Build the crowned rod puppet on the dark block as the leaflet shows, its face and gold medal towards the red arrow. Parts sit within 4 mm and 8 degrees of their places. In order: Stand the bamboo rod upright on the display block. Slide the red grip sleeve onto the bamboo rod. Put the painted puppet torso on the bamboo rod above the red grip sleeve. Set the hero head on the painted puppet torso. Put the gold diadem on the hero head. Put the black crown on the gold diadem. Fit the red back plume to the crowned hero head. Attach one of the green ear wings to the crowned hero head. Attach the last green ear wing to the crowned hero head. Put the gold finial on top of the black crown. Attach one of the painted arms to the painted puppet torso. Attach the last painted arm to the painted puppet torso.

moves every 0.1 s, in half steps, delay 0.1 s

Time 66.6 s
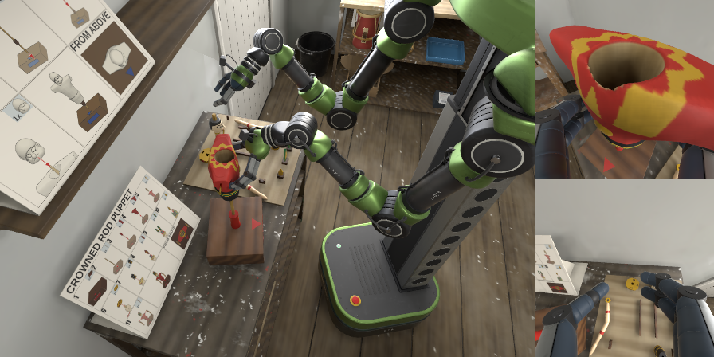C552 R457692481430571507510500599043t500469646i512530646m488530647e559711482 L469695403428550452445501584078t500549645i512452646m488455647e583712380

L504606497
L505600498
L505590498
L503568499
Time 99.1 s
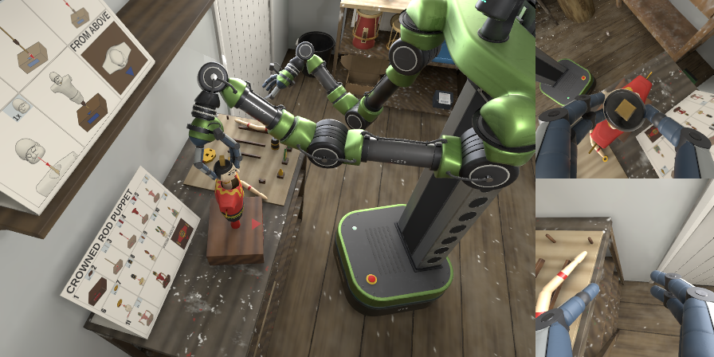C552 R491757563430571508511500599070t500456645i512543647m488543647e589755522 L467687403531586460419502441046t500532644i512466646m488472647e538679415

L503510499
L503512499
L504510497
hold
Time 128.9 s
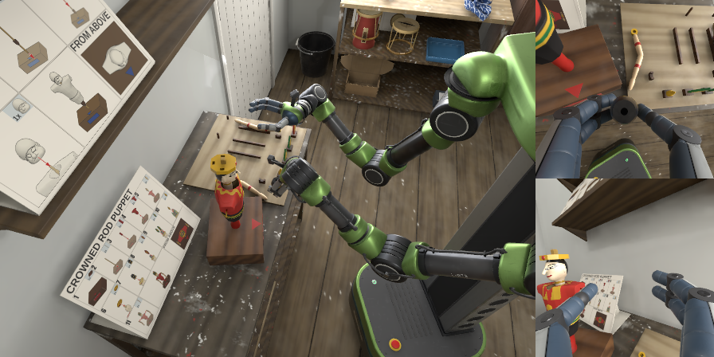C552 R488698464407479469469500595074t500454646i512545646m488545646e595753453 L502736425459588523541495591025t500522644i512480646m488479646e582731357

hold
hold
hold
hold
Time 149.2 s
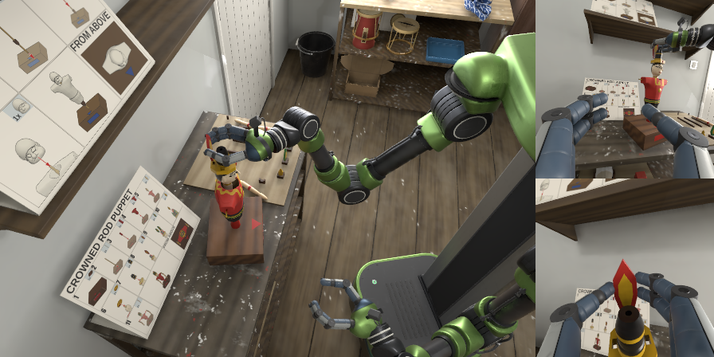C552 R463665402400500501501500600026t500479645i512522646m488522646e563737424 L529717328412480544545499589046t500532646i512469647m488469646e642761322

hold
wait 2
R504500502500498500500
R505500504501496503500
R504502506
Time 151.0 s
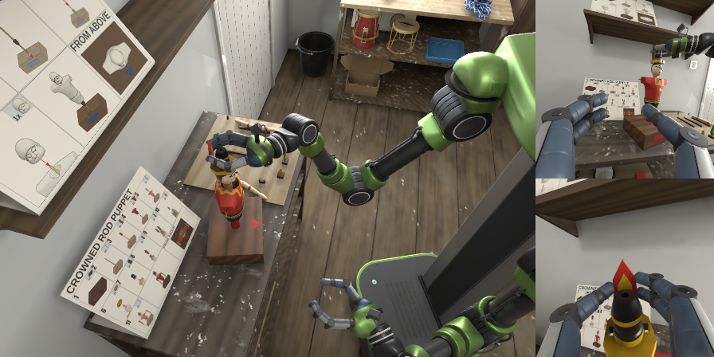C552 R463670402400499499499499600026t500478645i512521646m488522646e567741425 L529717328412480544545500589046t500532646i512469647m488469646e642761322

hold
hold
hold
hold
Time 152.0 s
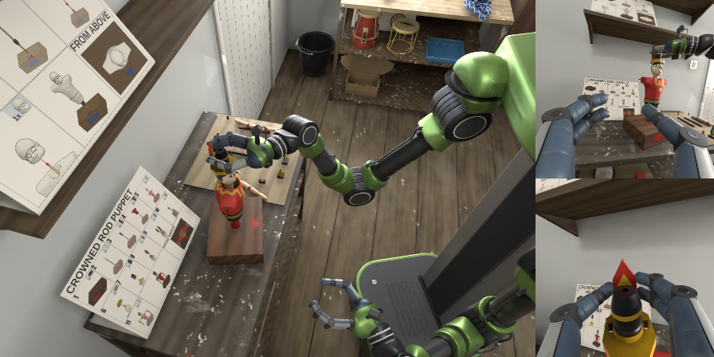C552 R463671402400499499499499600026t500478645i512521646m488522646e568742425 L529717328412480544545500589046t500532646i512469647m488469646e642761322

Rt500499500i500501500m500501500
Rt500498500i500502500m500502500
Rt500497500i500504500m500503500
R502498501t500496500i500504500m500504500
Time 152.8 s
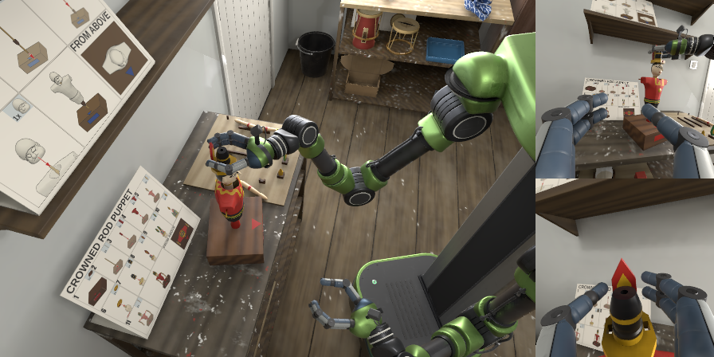C552 R463671402400499499499499600047t500467645i512532647m488532647e568742425 L529717328412480544545500589046t500532646i512469647m488469646e642761322

R506498501
R528498502
R554500503t500501500
R575506516t500504500i500497500m500497500
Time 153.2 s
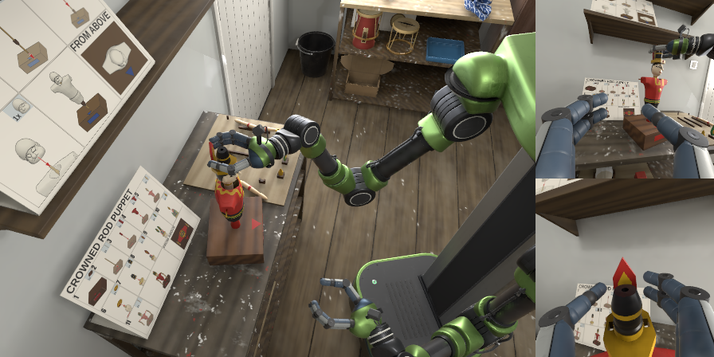C552 R465671402400499499499499600050t500466645i512533647m488533647e569742425 L529717328412480544545500589046t500532646i512469647m488469646e642761322

R581514534500502500500t500501500i500499500m500499500
R579526562500504500500i500499500
R575538584500506500500
R573546599501508498500
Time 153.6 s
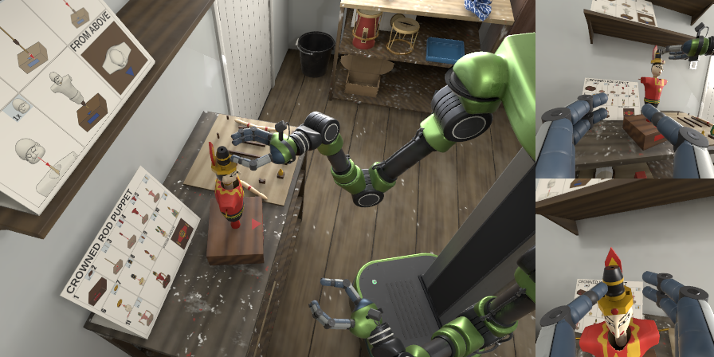C552 R479674410400499500500499600047t500467645i512532647m488532647e577748428 L529717328412480544545500589046t500532646i512469647m488469646e642761322

R571548602501508498500
R572548601500508500500
R570552600500508500500
R568562594498508499500
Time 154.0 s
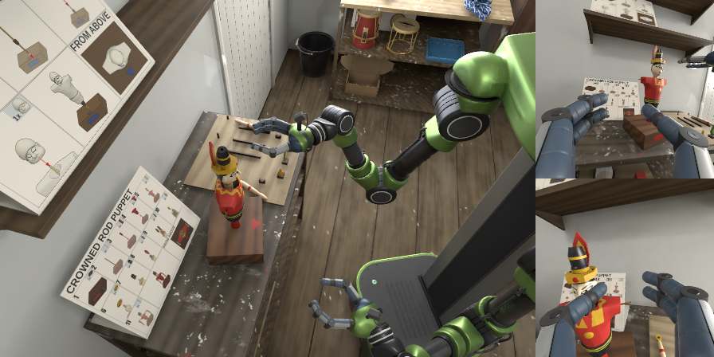C552 R492683428400500505505499600048t500467645i512532647m488532647e592755435 L529717328412480544545500589046t500532646i512469647m488469646e642761322

R562572589498508499500
R557586580
R552596573500506500500
R547606564500506500500
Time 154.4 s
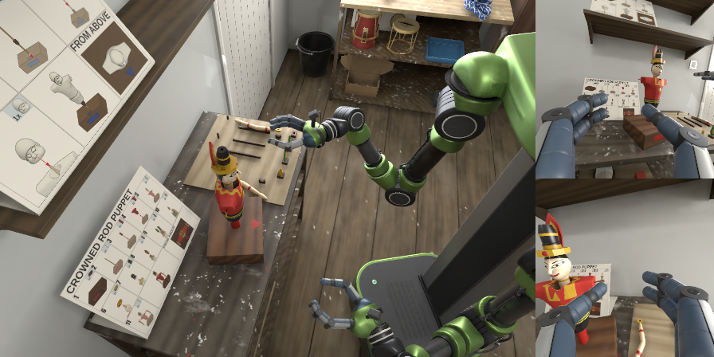C552 R502697444400500508508500600048t500467645i512532647m488532647e611760436 L529717328412480544545500589046t500532646i512469647m488469646e642761322

R543610558500506500500
R540612556500506500500
R540612556
R540614556500504500500
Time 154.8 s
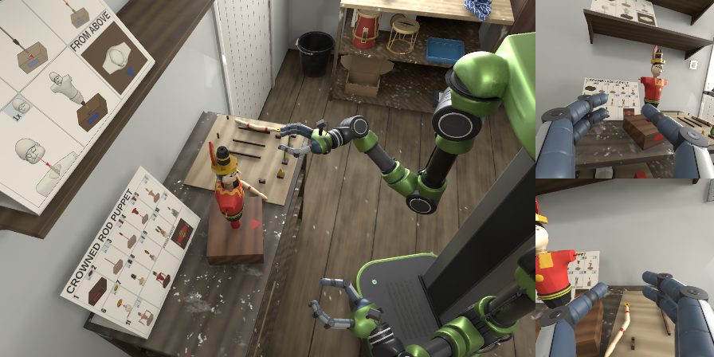C552 R510716455401500511511500599048t500467645i512532647m488532647e629761428 L529717328412480544545500589046t500532646i512469647m488469646e642761322

R540614556501506498500
R540614556499506497500
R540612556
R542614556500504500500
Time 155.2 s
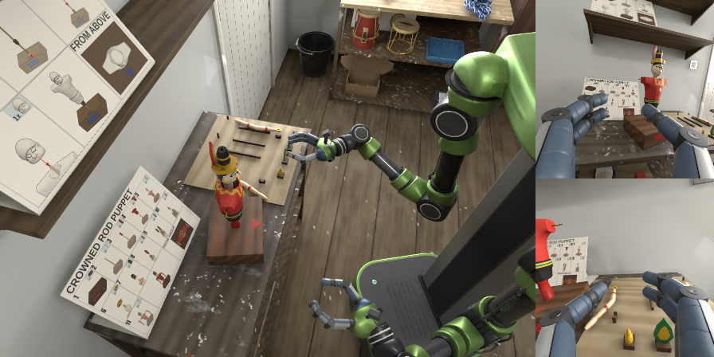C552 R517737465401501514514500599048t500467645i512532647m488532647e637760421 L529717328412480544545500589046t500532646i512469647m488469646e642761322

R540614555500506500500
R536612555
R528602553
R505576545499504497500
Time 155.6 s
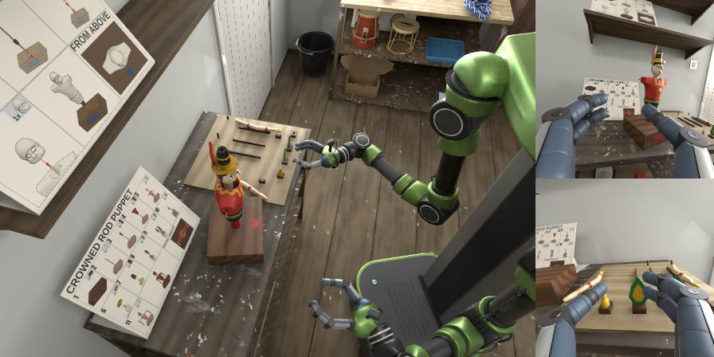C552 R523758475401500516516500599048t500467645i512532647m488532647e637759417 L529717328412480544545500589046t500532646i512469647m488469646e642761322

R485550533
R481522517
R488508507
R497500501500500500500
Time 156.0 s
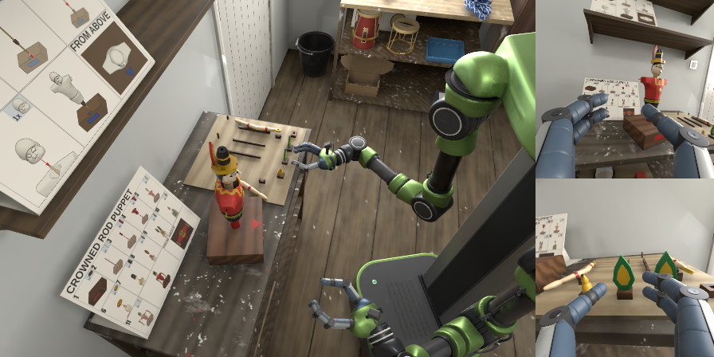C552 R521766480402501518518500598048t500467645i512532647m488532647e633760420 L529717328412480544545500589046t500532646i512469647m488469646e642761322

hold
hold
R482500500500502500500
R464500501
R454500503499502502500
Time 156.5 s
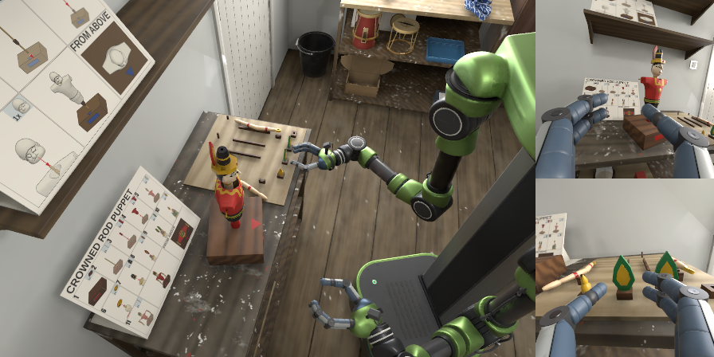C552 R520766480402501518518500598048t500467645i512532647m488532647e633760421 L529717328412480544545500589046t500532646i512469647m488469646e642761322

R458500504
R473498505
hold
hold
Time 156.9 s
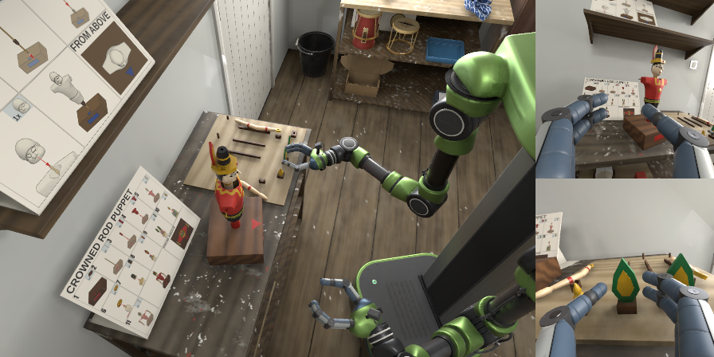C552 R513767481402500519519500598048t500467645i512532647m488532647e630761425 L529717328412480544545500589046t500532646i512469647m488469646e642761322

Rt500504500i500496500m500496500
Rt500505500i500495500m500495500
Rt500505500i500495500
Rt500505500i500495500m500495500
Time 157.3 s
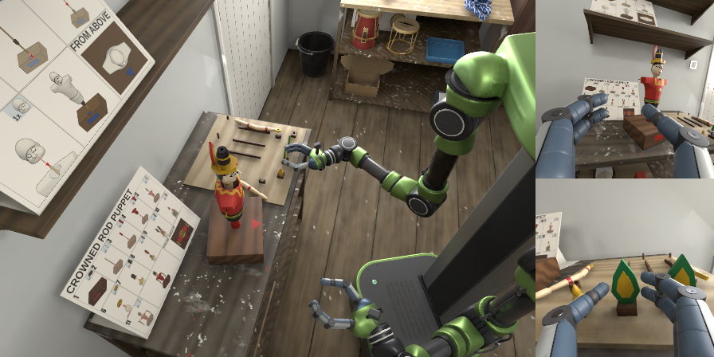C552 R512767481402500519519500598041t500471645i512529647m488528647e630761426 L529717328412480544545500589046t500532646i512469647m488469646e642761322

Rt500505500i500495500m500495500
Rt500505500i500495500m500495500
Rt500499500i500495500m500500499
Rt500499500i500495500m500500499
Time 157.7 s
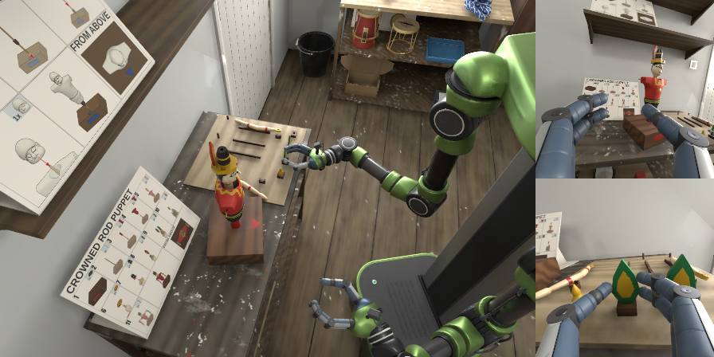C552 R512767481402500519519500598033t500474646i512524647m488526647e630761426 L529717328412480544545500589046t500532646i512469647m488469646e642761322

Rt500504499i500498499m500497499
Rt500511497i500496499m500493499
R500496500t500513496i500495498m500492498
R502486501t500510497
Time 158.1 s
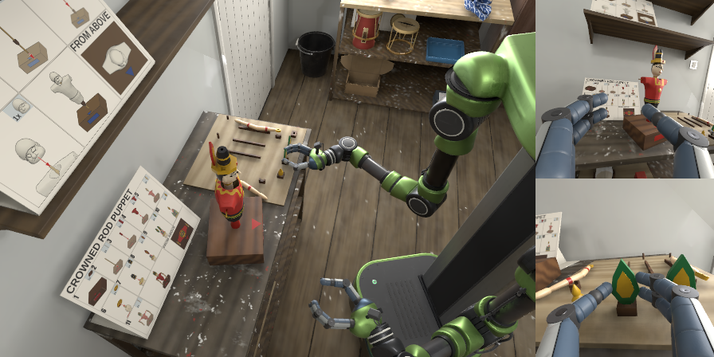C552 R512767481402500519519500598031t500475645i512523647m488525646e630761426 L529717328412480544545500589046t500532646i512469647m488469646e642761322

R502474501i500494498m500492498
R502468501t500510497i500493498m500491498
R502468501t500512497i500492498m500490498
R502478501i500491497
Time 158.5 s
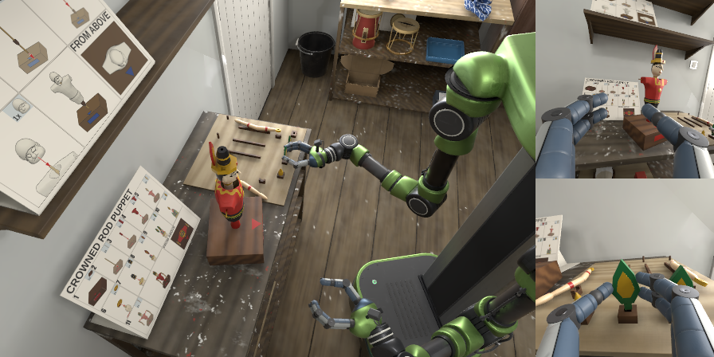C552 R512763481402501519519500598030t500476645i512522646m488525646e630761425 L529717328412480544545500589046t500532646i512469647m488469646e642761322

Rm500489497
Rt500512496
hold
hold
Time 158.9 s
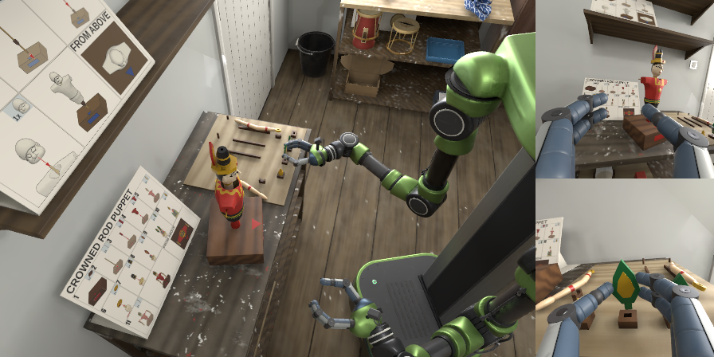C552 R512761481402501519519500598030t500476645i512522646m488525646e630761426 L529717328412480544545500589046t500532646i512469647m488469646e642761322

R488476501503498499500
R476450504504494497500
R458418509505490498500
R448400511506488496500
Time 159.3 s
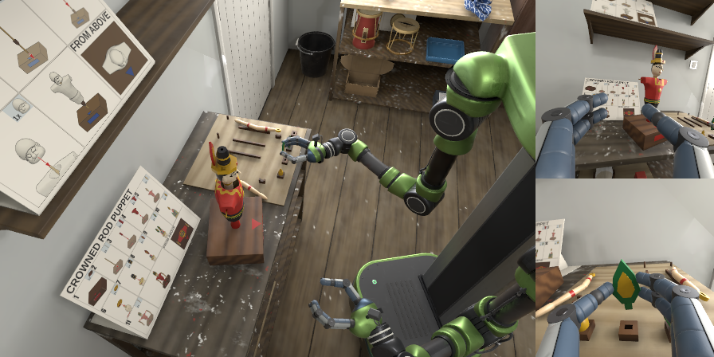C552 R509755482401501517517499599030t500477645i512522646m488525646e628761427 L529717328412480544545500589046t500532646i512469647m488469646e642761322

R445386509508488497500
R445380509508488497500
R448378506509490495500
R454376505507492494500
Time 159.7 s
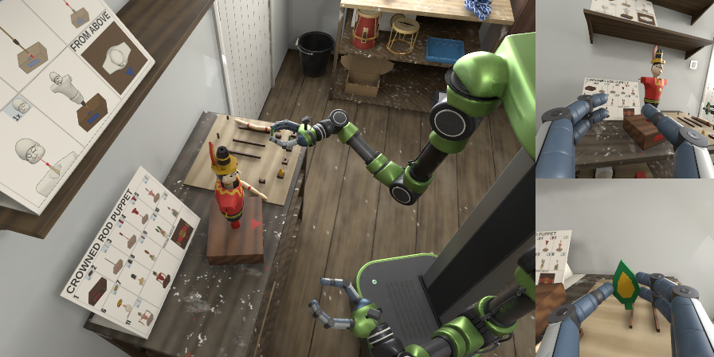C552 R499736483400503510509494599030t500477645i512522646m488525646e618760438 L529717328412480544545500589046t500532646i512469647m488469646e642761322

R459374503507494494500
R465372499509496495500
R469368496509498495500
R475368492509500495500
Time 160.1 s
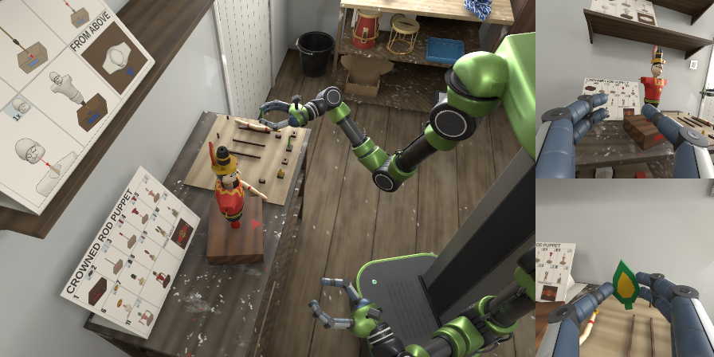C552 R491713484400506506506489599030t500477645i512522646m488525646e604757449 L529717328412480544545500589046t500532646i512469647m488469646e642761322

R482366491507502494500
R488366488507504494500
R493366486506506496500
R501366485505506498500
